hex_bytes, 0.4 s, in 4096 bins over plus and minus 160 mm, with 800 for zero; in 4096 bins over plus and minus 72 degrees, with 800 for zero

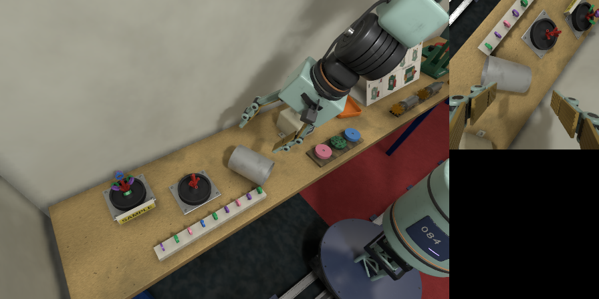R 136 525 486, -38 90 20, -82 -43 37, 108. Camera 718, 4 78 63, 100 -5 0

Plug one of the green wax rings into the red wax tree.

8317728947C57CB5C562D
